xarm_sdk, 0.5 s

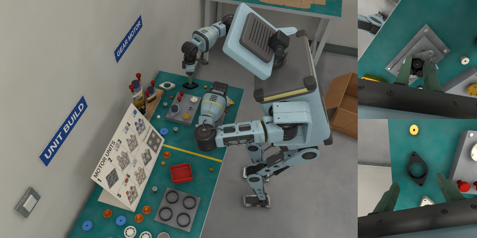R 520 -257 83, 0 -1 -100, -10 99 -1, 75. L 344 -1 55, 0 0 -100, 95 32 0, 24. Base. Camera 364 1060 1395, 11 -60 -79, -99 -13 -4
right.set_servo_cartesian([520.1, -257.0, 82.7, -179.6, -0.2, -174.1])
right.set_gripper_position(577)
left.set_servo_cartesian([343.6, -1.0, 54.5, 179.7, 0.0, 108.8])
left.set_gripper_position(185)
base.move(0.0, 0.0, 0.0)

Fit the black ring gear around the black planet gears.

right.set_servo_cartesian([519.0, -257.0, 32.9, -179.7, -0.3, -174.1])
left.set_servo_cartesian([354.3, 2.3, 114.3, 179.8, 0.0, 107.8])
base.move(0.0, 0.2, 0.0)
